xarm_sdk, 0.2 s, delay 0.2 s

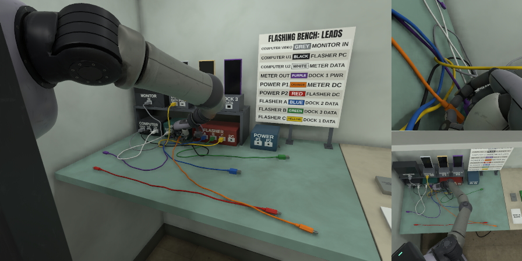R 567 -315 17, 38 14 -91, 34 90 28, 0, tips 15 28 91, 16 44 92, 6 38 52, -8 36 47. Base. Camera -330 -268 362, 94 -13 -33, -16 -99 -5
arm.set_servo_cartesian([566.9, -314.6, 16.5, 163.0, 17.1, 154.1])
arm.set_gripper_position(5)
arm.move_thumb(14.6, 28.1, 91.1)
arm.move_index(16.2, 44.4, 92.5)
arm.move_middle(5.7, 37.9, 52.1)
arm.move_ring(-8.2, 36.1, 46.7)
base.move(0.0, 0.0, 0.0)

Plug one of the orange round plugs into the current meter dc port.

arm.set_servo_cartesian([576.4, -320.8, 14.9, 162.8, 16.6, 155.1])
arm.set_gripper_position(0)
arm.move_thumb(15.6, 37.0, 87.1)
arm.move_index(17.8, 35.5, 87.5)
arm.move_middle(5.7, 37.9, 52.5)
arm.move_ring(-8.2, 36.1, 47.1)
base.move(-0.1, 0.0, 0.0)
